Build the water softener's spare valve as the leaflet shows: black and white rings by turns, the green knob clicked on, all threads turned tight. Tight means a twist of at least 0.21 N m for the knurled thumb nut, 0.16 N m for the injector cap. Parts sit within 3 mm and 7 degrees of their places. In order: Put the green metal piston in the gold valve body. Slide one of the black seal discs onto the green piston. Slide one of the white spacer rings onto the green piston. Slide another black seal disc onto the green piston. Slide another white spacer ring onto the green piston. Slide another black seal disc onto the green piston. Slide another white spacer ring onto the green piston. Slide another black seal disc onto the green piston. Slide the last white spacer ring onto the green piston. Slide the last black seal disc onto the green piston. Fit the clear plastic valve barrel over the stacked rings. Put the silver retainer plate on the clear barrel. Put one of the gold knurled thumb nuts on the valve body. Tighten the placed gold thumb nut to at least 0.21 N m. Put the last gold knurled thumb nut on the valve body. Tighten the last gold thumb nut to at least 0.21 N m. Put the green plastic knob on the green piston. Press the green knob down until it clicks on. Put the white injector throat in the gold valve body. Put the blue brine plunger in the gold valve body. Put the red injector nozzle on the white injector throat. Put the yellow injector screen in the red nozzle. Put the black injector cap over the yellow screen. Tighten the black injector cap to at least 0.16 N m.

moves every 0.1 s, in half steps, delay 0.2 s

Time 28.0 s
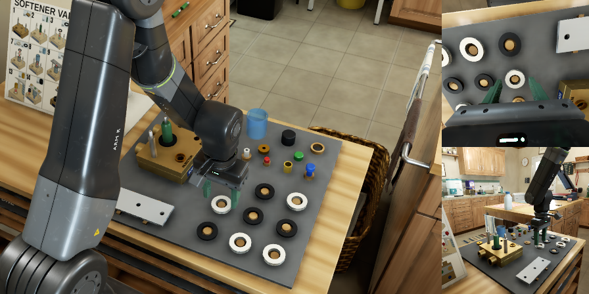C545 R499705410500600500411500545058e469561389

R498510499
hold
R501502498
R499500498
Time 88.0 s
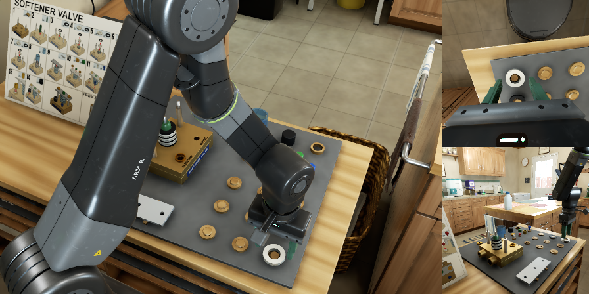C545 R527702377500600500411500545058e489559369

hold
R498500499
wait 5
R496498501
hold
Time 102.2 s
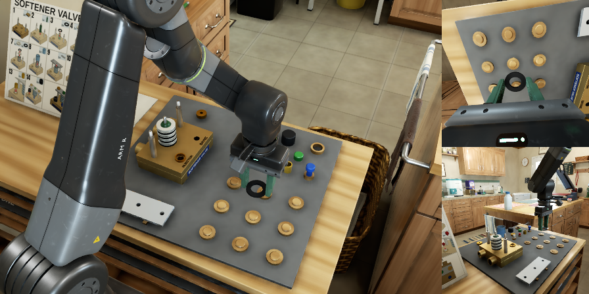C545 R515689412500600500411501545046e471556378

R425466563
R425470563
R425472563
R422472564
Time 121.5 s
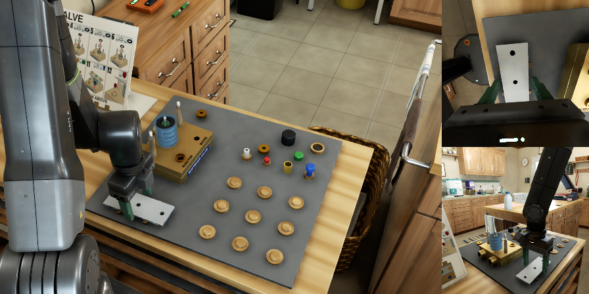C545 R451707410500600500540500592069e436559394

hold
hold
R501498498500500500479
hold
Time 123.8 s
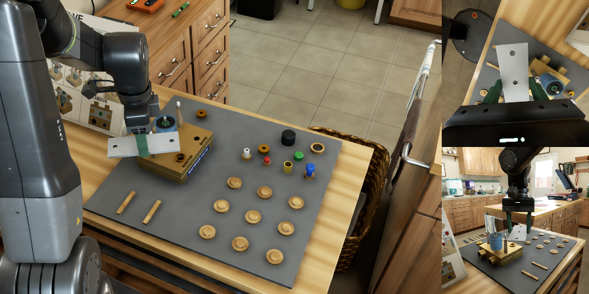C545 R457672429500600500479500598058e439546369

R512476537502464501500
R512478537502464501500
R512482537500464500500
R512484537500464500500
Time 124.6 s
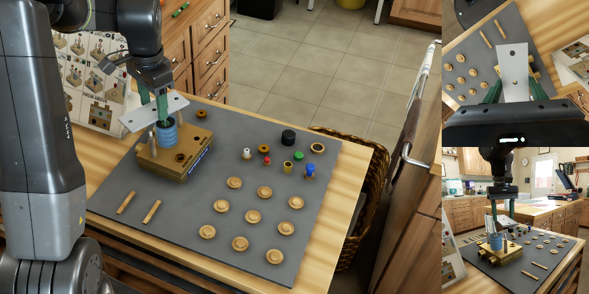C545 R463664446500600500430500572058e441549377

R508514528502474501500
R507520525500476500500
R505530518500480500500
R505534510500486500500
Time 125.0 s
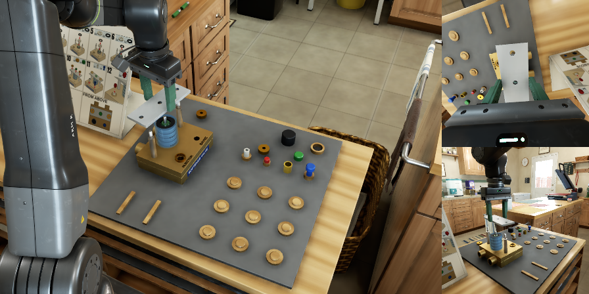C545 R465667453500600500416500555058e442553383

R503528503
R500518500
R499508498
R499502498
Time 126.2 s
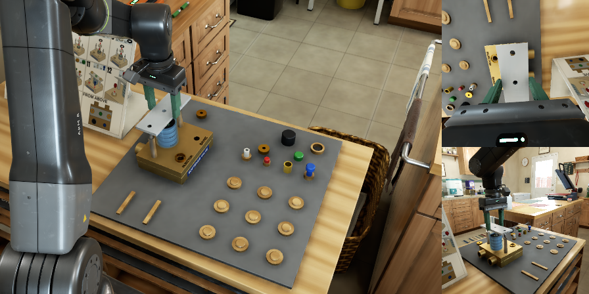C545 R466677456500600499412500547058e443557390

R499516498
R501512498
R501508496
hold
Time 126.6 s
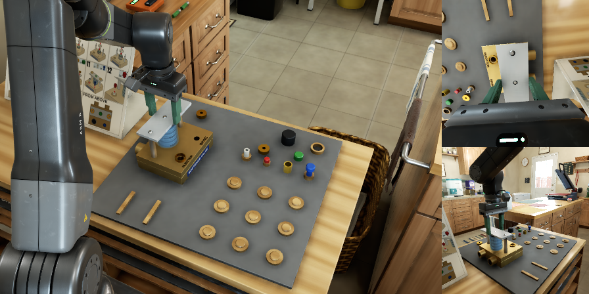C545 R465681456500600500412500547058e443558393

R501500498
hold
hold
hold
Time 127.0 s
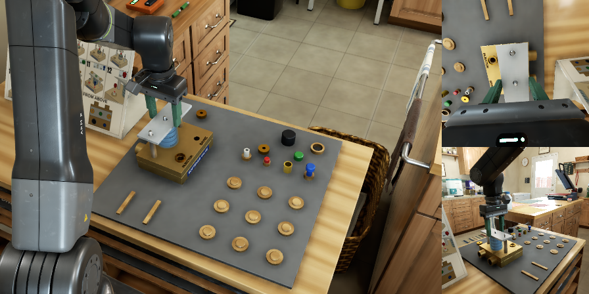C545 R466682456500600500412500547058e444558393

R499498498502500501510
hold
R501498498500500500500
hold
hold
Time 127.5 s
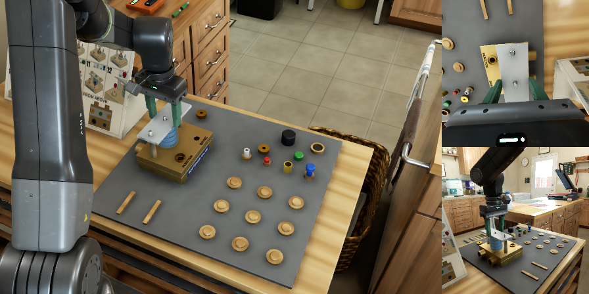C545 R465682456500600500412500547058e444558393

hold
hold
hold
R501490502500502500500
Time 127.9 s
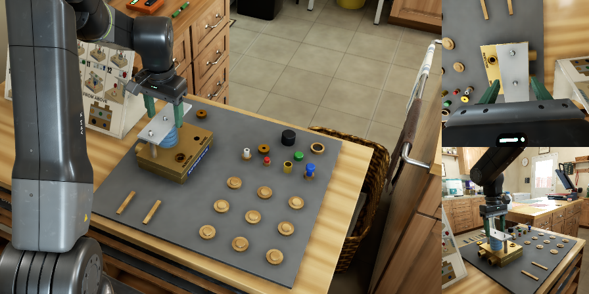C545 R466682456500600500412500547068e444558393

R507476511500506500500
R518468530500514500500
R532470553500524500500
R542482569500530500500
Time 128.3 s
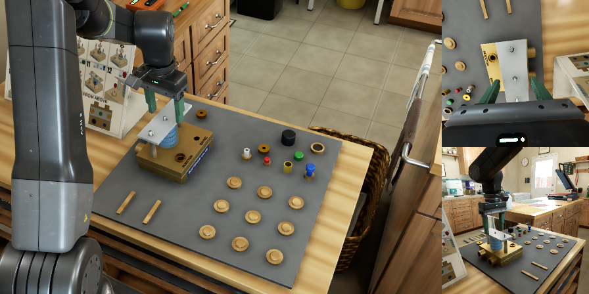C545 R467678459500600500414500551068e444558393

R544496576500532500500
R543512578500534500500
R544526576502534501500
R540544568502530499500
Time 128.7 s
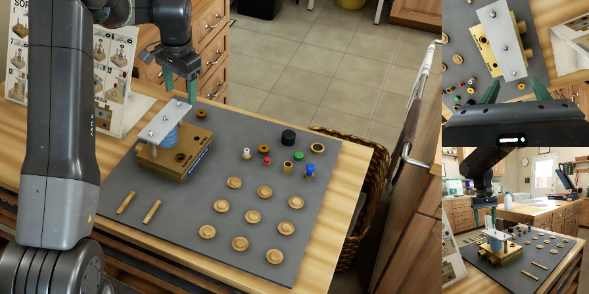C545 R477677476500600499429500571068e449567404

R535560558501526498500
R525570543500520500500
R514572523502510501500
R506560508502504499500
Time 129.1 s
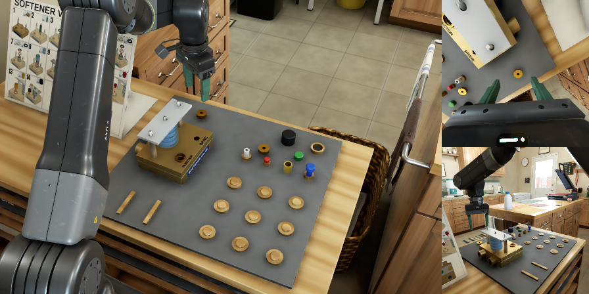C545 R485689489500600499445501584068e454582417

R502544501
R500530500
R501520498
R501512498
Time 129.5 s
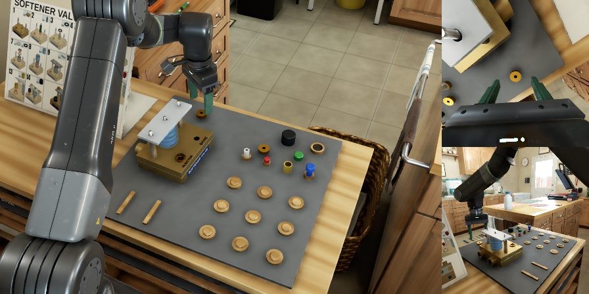C545 R486700491500600500447500585068e455588421

R501506498
R501502498
hold
hold
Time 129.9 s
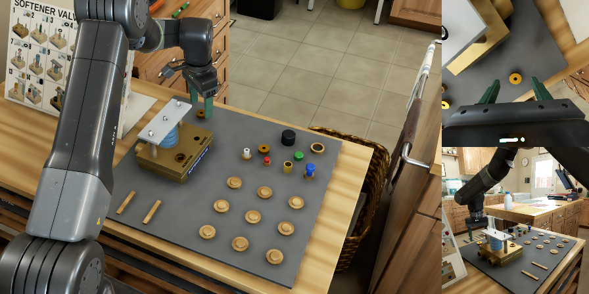C545 R486703491500600500447500584068e455589422

hold
R499512498500500500473
R499526498
R499526498
R501516498
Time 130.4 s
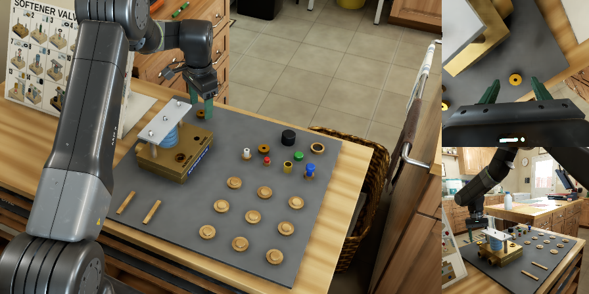C545 R486706491500600500447500585068e456591423

R501508498
R501504498
hold
hold
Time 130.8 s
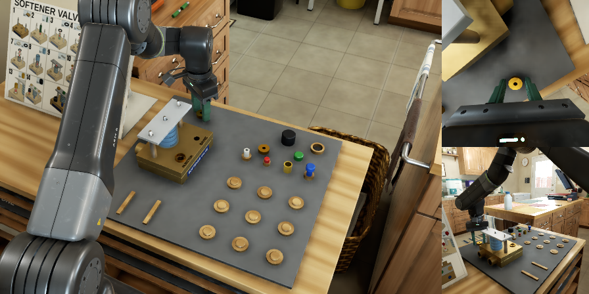C545 R486709491500600500447500584041e456593424

hold
R501498498500500500479
hold
hold
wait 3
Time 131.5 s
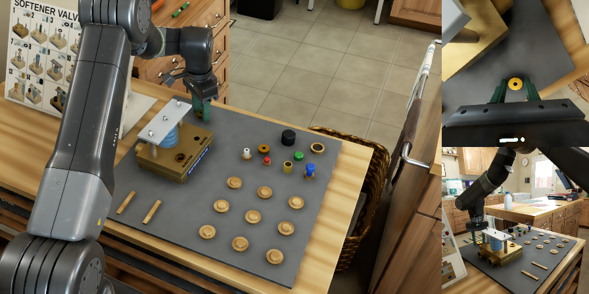C545 R486709491500600500447500584029e456593424

R499488498
R499470498
R497446495
R497424491
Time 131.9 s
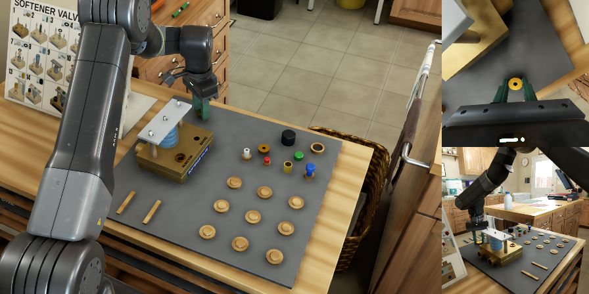C545 R486706491500600500447500585028e456591423

R493410483
R488408478
R481412465
R474418455
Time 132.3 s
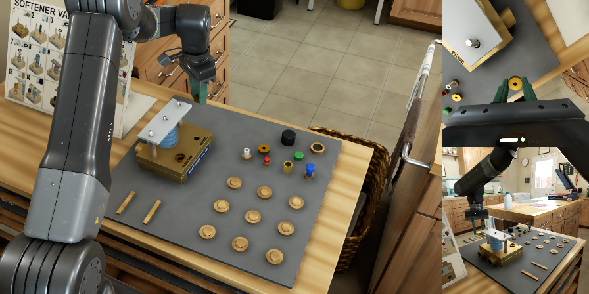C545 R484688488501600500447500585028e453580415

R469432445
R468454440
R471474445
R475490457499500502500
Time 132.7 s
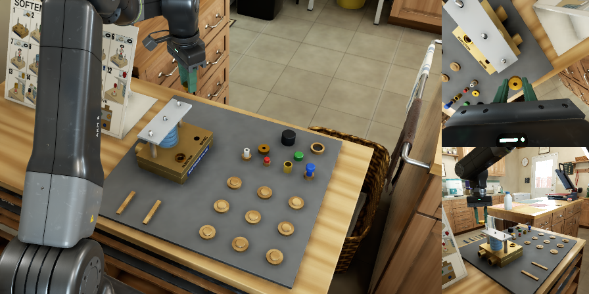C545 R476673475501600500447500585028e449566402

R484502470
R491508481
R495506488
R498504493
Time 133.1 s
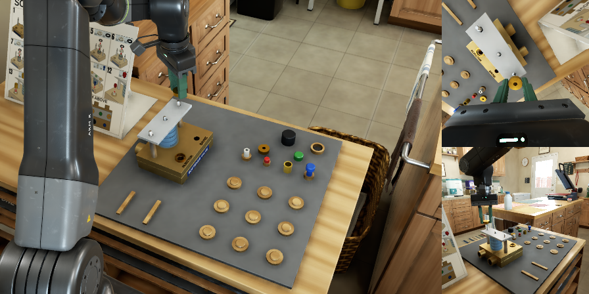C545 R473673470500600500447500584028e447562398

R499502496
R499502498
hold
hold
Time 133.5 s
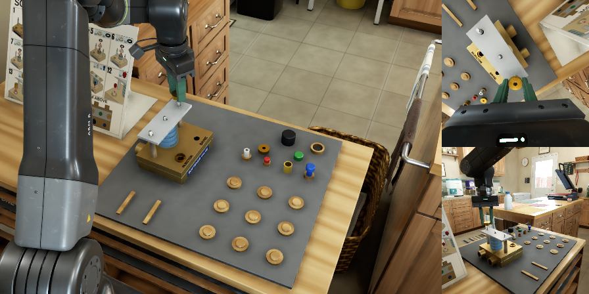C545 R473674469500600500447500585028e447562398

hold
R501508498
R502516499
R502516499
R501510498
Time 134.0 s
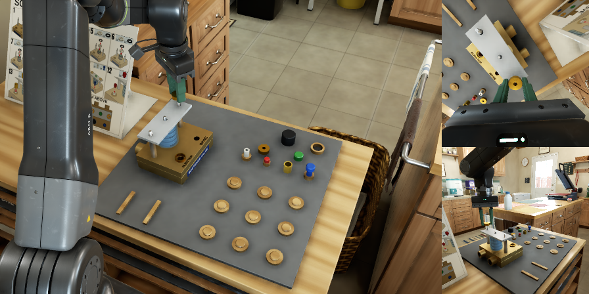C545 R473676469500600500447500585028e447563399

R501508498
hold
R499500498
hold
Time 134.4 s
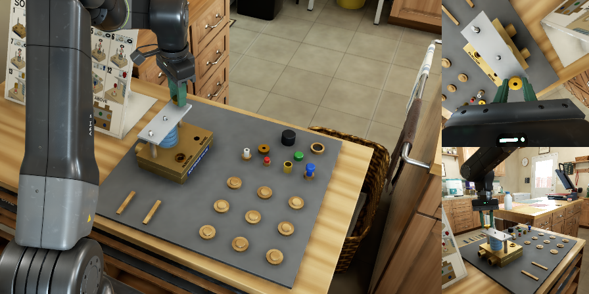C545 R473678469500600500447500585027e447564400

hold
R499498498500500500511
hold
hold
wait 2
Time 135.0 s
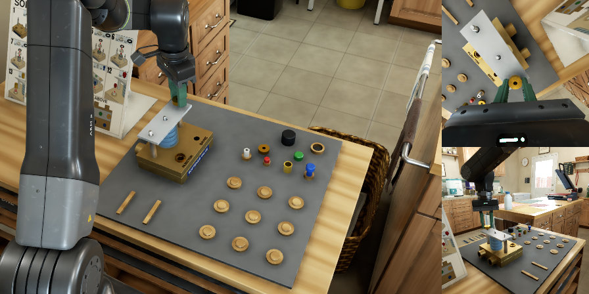C545 R473678469500600500447500585038e447564400

hold
R501500496500478500500
R501500496500436500500
R499498498500406500500
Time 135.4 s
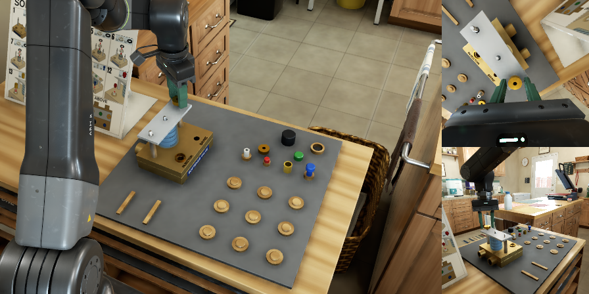C545 R473679469500600500441500581038e447564400

R499498498500398500500
R501498498500398500500
R501498498500398500500
R501498498502398501500
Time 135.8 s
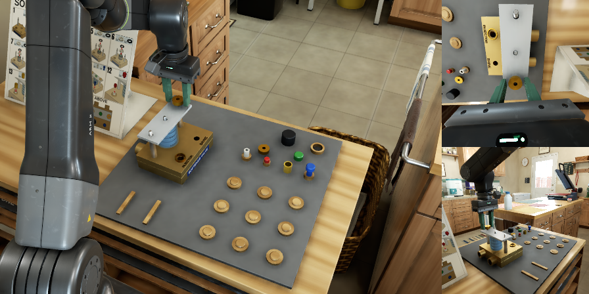C545 R473678469500600500402500519038e447564400

R501498498502396501500
R501498498500396500500
R501498498500398500500
R499500498500398500500
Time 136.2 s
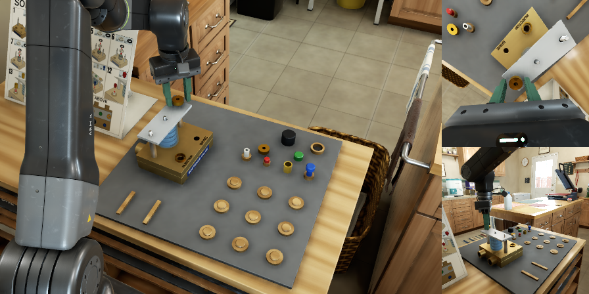C545 R473678469500600500417500444038e447564400

R499498498500398500500
R501498498500398500500
R501498498500398500500
R501500498500398500500
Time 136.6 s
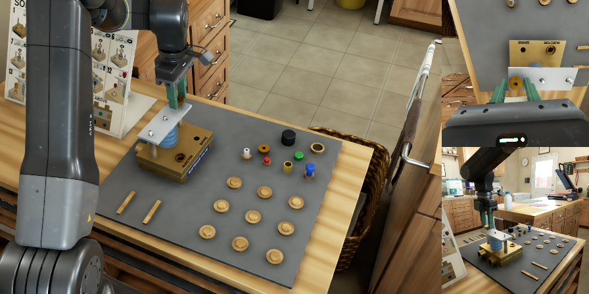C545 R473678469500600500481499402038e447564400

R501498498502396501500
R501498498502420501500
R501498496500462500500
hold
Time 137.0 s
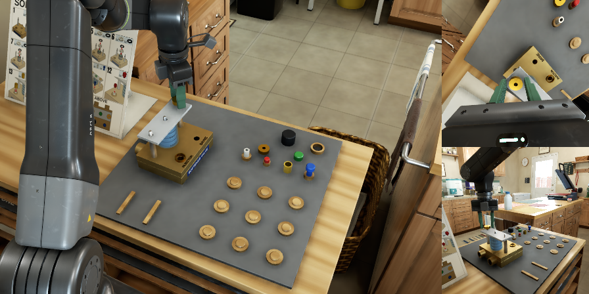C545 R473678469500600500552500415038e447564400

hold
R499498498500502500481
hold
hold
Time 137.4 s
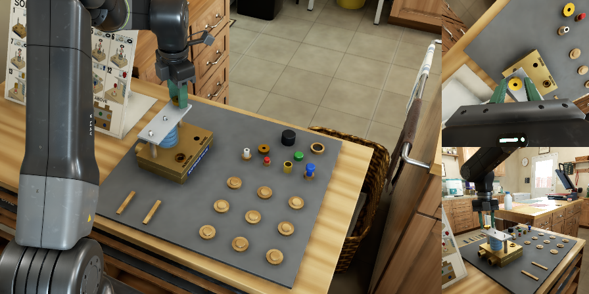C545 R473678469500600499553500415034e447564400

hold
R501498498502508501500
R501500498502544501500
R501500498500582500490
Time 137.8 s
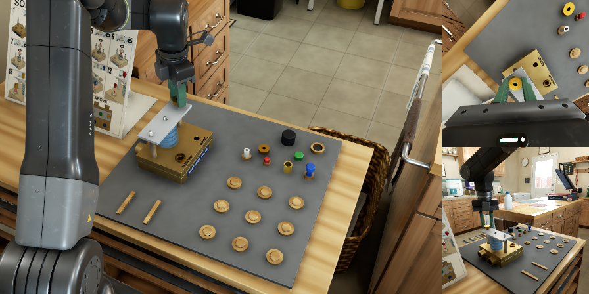C545 R473678469500600500551500414027e447564400

R501500498500600500500
R501500498500604500500
R501500498500604500500
R501500498500604500500
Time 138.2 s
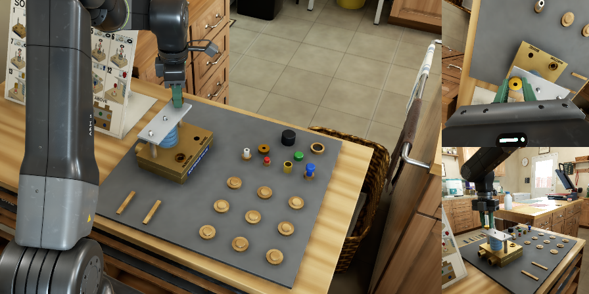C545 R473678469500600500474500403027e447564400

R501500498500604500500
R500500500500604500500
R500500500500604500500
R500500500500604500500
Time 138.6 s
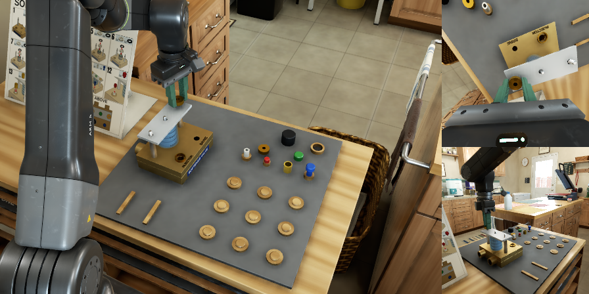C545 R473679469500600500418500443027e447564400

R500500500500604500500
R500500500500604500500
R500500500500604500500
R500500500500604500500
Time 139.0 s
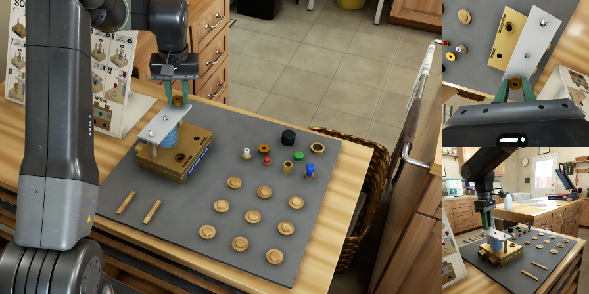C545 R473679469500600500402500518027e447564400

R502500501500604500500
R502502499500604500500
R502502499500604500500
R502502499500604500500
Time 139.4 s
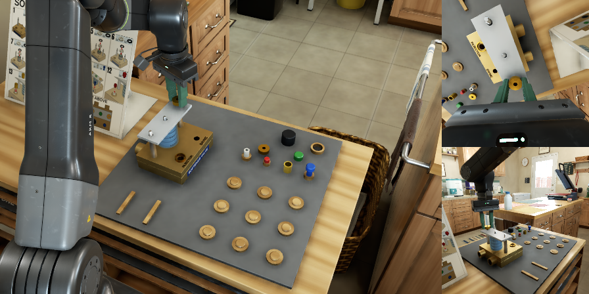C545 R473679469500600500444500583027e447564400

R502502499500604500500
R502502499500604500500
R502502499500604500500
R502502499500604500500
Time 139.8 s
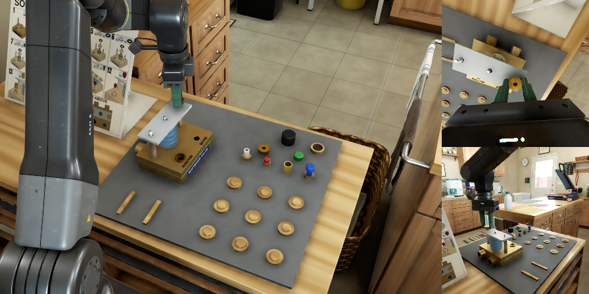C545 R473679469500600500530500595027e447564400

R502502499500604500500
R501502498500604500500
R501502498500604500500
R501502498500596500500
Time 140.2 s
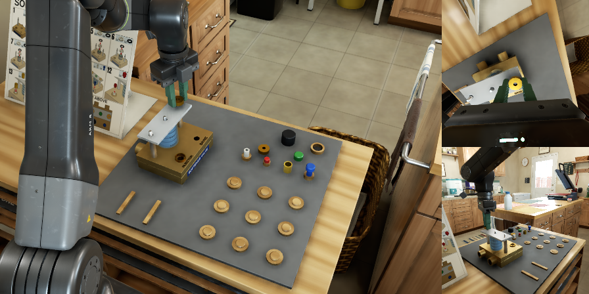C545 R473679469500600500584500554027e447564400

R501502498500560500500
R501502498500522500500
hold
hold
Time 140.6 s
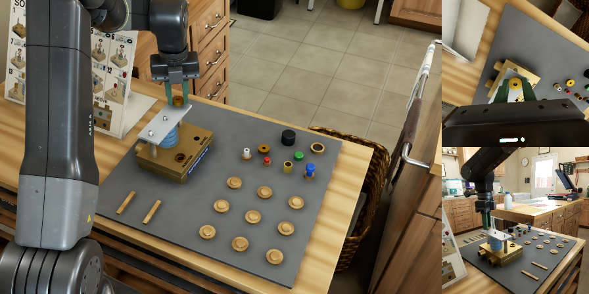C545 R473679469500600500600500510027e447564400

R501502498500498500511
hold
hold
hold
R501498496500492500500
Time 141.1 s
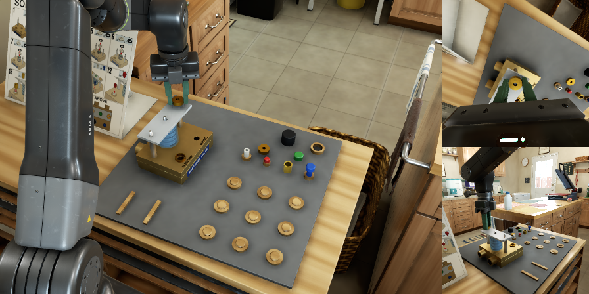C545 R473679469500600500599500510038e447564400

R501498496500456500500
R501498498500418500500
R499498498500400500500
R499498498500398500500
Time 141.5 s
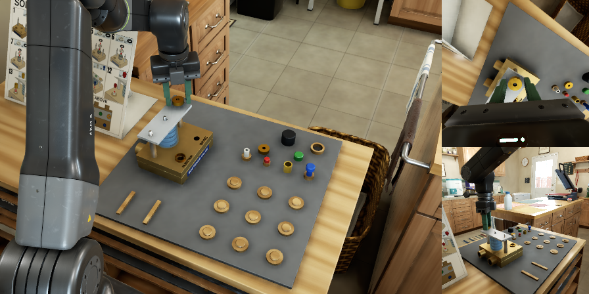C545 R473679469500600500591500542038e447564400

R501498498500398500500
R501498498500398500500
R501498498500398500500
R501498498500398500500
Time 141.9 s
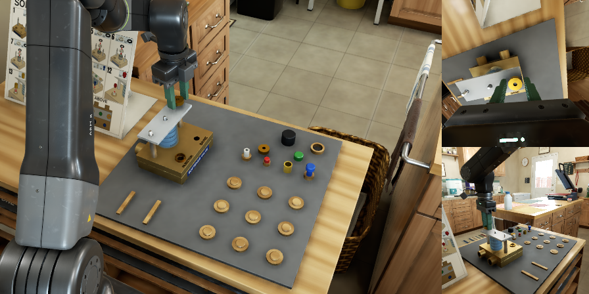C545 R473679469500600500535500594038e447564400

R501498498500396500500
R499498498500396500500
R499498498500398500500
R501498498500398500500
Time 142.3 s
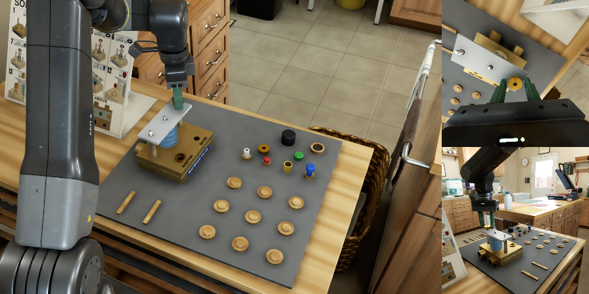C545 R473679469500600500467500594038e447564400

R501498498500398500500
R501498498500398500500
R501500498500398500500
R501500498500398500500
